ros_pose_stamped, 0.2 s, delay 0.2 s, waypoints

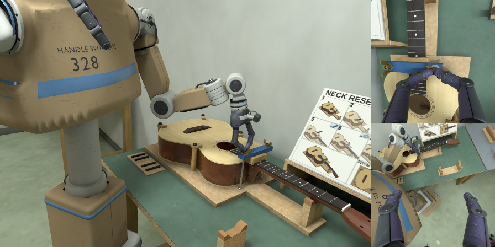R 232 -165 586, 32 46 -83, 69 -71 -13, 126, tips 0 -74 146, 0 74 147. L 422 346 190, 24 4 -97, -45 -88 -15, 2, tips 0 10 142, 0 -9 143. Base. Camera 579 -572 612, -37 86 -35, 91 41 4
right_pose: {position: {x: 0.2321, y: -0.1652, z: 0.5863}, orientation: {x: -0.893, y: -0.342, z: -0.241, w: 0.166}}
right_gripper: {position: 0.1261}
right_thumb: {thumb_x: 0.0000, thumb_y: -0.0744, thumb_z: 0.1461}
right_index: {index_x: 0.0000, index_y: 0.0736, index_z: 0.1467}
left_pose: {position: {x: 0.4218, y: 0.3461, z: 0.1899}, orientation: {x: -0.962, y: 0.242, z: -0.111, w: 0.051}}
left_gripper: {position: 0.0021}
left_thumb: {thumb_x: 0.0000, thumb_y: 0.0101, thumb_z: 0.1423}
left_index: {index_x: 0.0000, index_y: -0.0086, index_z: 0.1430}
base: {forward: 0.0000, left: 0.0000, turn_left: 0.000}

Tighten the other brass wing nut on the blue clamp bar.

right_pose: {position: {x: 0.2317, y: -0.1661, z: 0.5863}, orientation: {x: -0.893, y: -0.342, z: -0.241, w: 0.166}}
left_pose: {position: {x: 0.4208, y: 0.3459, z: 0.1891}, orientation: {x: -0.753, y: 0.646, z: -0.081, w: 0.095}}
left_gripper: {position: 0.0115}
left_thumb: {thumb_x: 0.0000, thumb_y: 0.0147, thumb_z: 0.1456}
left_index: {index_x: 0.0000, index_y: -0.0137, index_z: 0.1453}
base: {forward: -0.0001, left: -0.0001, turn_left: 0.001}
